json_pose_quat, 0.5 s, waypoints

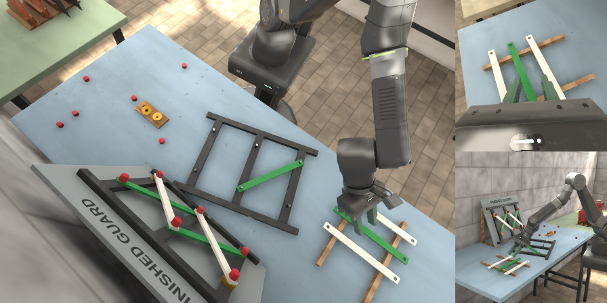R 519 503 919, 30 63 -72, 89 -46 -3, 38. Camera 794 208 1564, -37 -17 -91, -52 85 5
{"arm": {"position": [0.519, 0.503, 0.919], "rotation": [0.208, -0.793, -0.478, -0.315], "gripper": 0.038}}

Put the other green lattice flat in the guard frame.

{"arm": {"position": [0.515, 0.557, 0.902], "rotation": [0.225, -0.711, -0.612, -0.263]}}
